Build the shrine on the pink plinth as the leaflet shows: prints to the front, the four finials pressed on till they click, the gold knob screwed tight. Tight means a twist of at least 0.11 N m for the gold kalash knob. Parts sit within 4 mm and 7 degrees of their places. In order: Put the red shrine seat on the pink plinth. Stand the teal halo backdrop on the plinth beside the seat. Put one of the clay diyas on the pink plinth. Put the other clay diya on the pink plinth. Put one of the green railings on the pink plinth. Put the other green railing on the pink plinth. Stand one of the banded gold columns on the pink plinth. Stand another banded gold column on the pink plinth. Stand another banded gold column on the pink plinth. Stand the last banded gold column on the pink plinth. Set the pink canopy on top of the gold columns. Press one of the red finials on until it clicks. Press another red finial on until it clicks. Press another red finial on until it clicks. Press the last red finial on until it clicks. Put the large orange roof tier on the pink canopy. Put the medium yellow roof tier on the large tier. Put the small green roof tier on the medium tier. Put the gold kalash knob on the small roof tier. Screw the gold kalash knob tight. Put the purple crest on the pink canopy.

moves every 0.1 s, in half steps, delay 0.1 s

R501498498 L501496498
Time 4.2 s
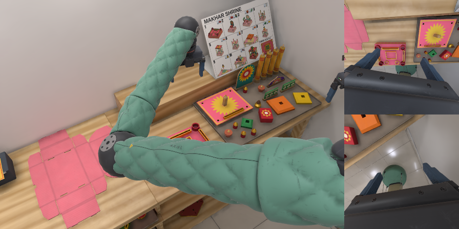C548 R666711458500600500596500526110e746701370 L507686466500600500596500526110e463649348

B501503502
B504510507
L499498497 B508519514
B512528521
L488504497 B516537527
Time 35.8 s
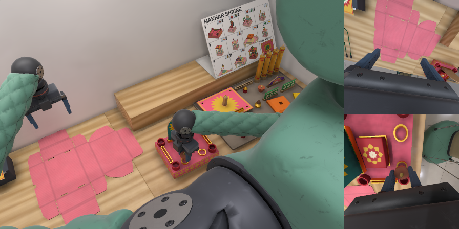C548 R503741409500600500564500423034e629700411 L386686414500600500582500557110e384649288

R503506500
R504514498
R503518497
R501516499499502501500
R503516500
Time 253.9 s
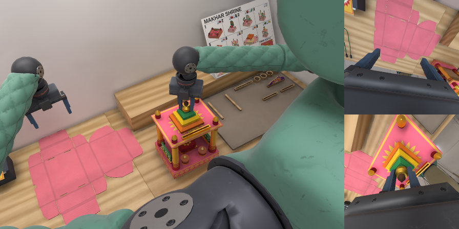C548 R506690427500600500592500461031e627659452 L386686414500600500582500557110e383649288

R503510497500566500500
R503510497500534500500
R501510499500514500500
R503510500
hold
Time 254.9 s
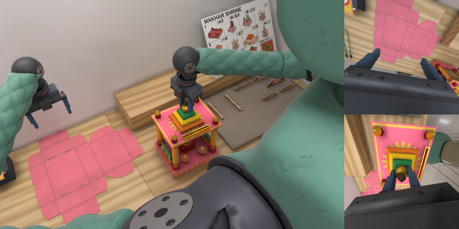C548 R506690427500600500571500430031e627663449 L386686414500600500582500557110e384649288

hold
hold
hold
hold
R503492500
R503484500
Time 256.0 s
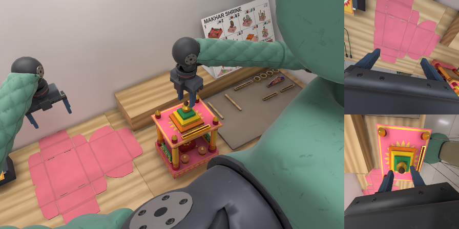C548 R506678428500600500572500431045e625652456 L386686414500600500582500557110e383649288

R540456531500478500476e538438524
R553480543497468500500e557456509
R558506547497464500500
R556520545500462500500
R550524540500462500500
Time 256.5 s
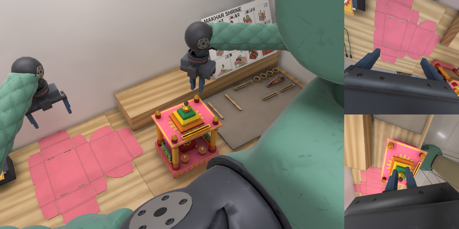C548 R518675438500600500589500454021e642639458 L386685414500600500582500557110e383649288

R555530547500462500500
R564532555500464500500
R567534558500464500500
R562532551500464500500
R560530549500462500500
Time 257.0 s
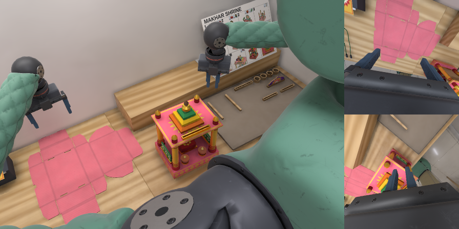C548 R533684451500600499599500484021e658634454 L386685414500600500582500557110e383649288

R559530551501460501500e543474485
R558530550501460501500e543474485
R558530550501462499500e533480487
R558530550501462499500e531482487
R556530548500462500500
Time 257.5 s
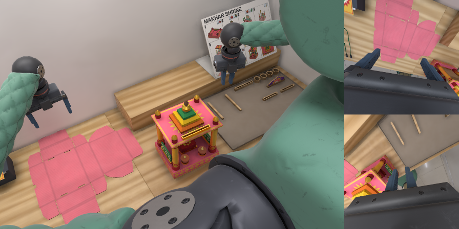C548 R550694467500600500597500525021e675625448 L387685414500600500582500557110e384649288

R559530548500462500500
R559530551500462500500
R556528548500462500500
R556530548501462501500
R556530548503462500500
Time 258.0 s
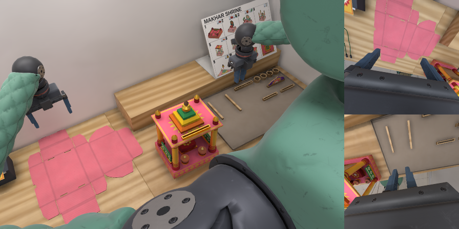C548 R565702480500600499584500555021e683620444 L387685414500600500582500557110e384649288

R558528550501462499500
R556528548500462500500
R559530548500462500500
R558530547500462500500
R558530550503462500500
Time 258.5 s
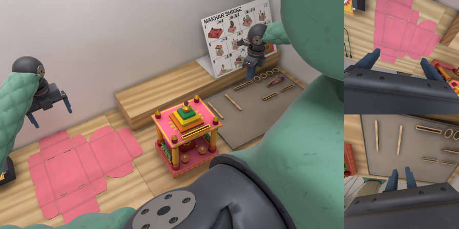C548 R582712495500600499556501583021e689617439 L387685414500600500582500557110e384649288

R558528550503462500500
R558528550500462500500e493504505
R556530548500462500500e492504506
R556528548503462500500
R558528550503462500500
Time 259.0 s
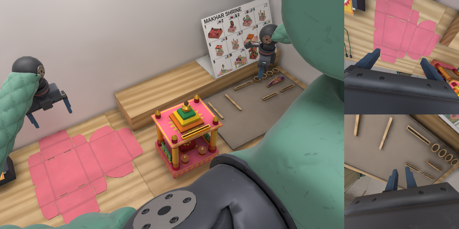C548 R598721510500600500522500598021e691615438 L387686414500600500582500557110e384649288

R558528550500462500500
R556528548500462500500
R556530548501462499500
R564532555501462499500
R565532556501464501500
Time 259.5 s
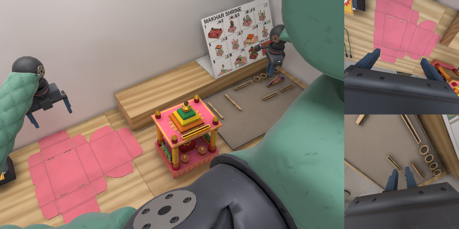C548 R613730523500600499490501599021e690617438 L387685414500600500582500557110e384649288

R559528548501464501500
R549526539501462499500
R543530536501464499500e467526519
R543534536501470499500
R530530527503480500500
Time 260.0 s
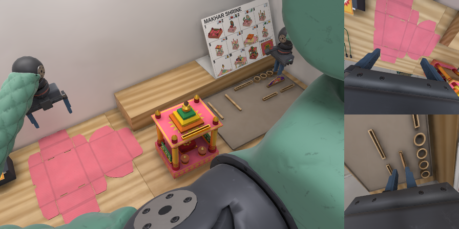C548 R629740537500600499455501589021e686622441 L387685414500600500582500557110e383649288

R516526512503488500500
R507512501
hold
R500494497500500500500
hold
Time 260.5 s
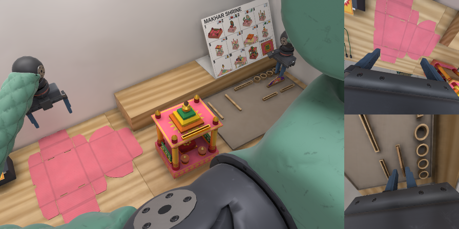C548 R631744539500600500450500587021e684625441 L387685414500600500582500557110e383649288

hold
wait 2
R498496496
R496494496
hold
hold
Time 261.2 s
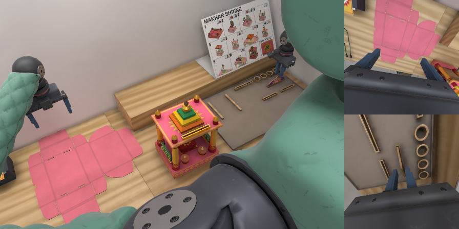C548 R630744539500600500450500587021e684625441 L387685414500600500582500557110e383649288

hold
R501506496
R501518496
R500532497500502500500
R500538497
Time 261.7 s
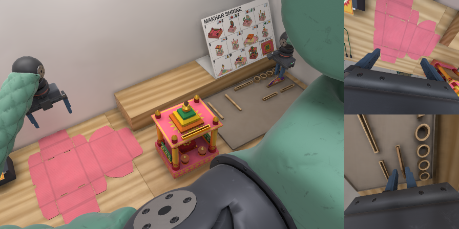C548 R630748539500600500451500587021e682627442 L387685414500600500582500557110e383649288

R500530497
R500514497
R500502497
hold
R500496497500500500479
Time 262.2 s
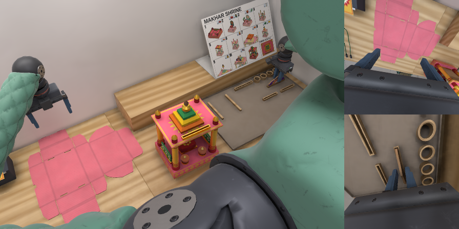C548 R630753538500600500451500587021e680630442 L387685414500600500582500557110e383649288

hold
hold
hold
R500494497
R500490497
R500482497
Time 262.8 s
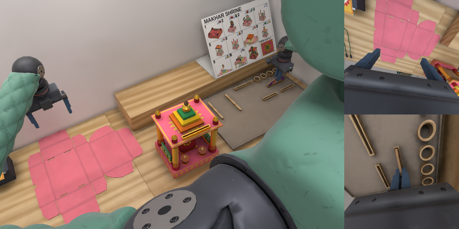C548 R630753539500600500451500587004e680630442 L387685414500600500582500557110e383649288

R498466496
R497452494
R488432484
R477416471
R459418452e520462496
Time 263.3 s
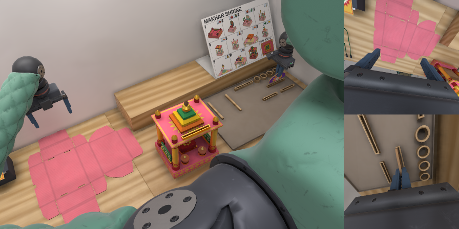C548 R628741536500600500451500587004e687622440 L387685414500600500582500557110e383649288

R444430436
R434440427500500500500
R433452423
R428458421
R430458420
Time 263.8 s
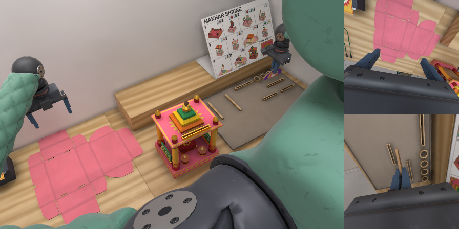C548 R613725519500600501451500587004e693613437 L387685414500600500582500557110e383649288

R428458419
R428458419
R431460421
R430460420
R430460420e481508515
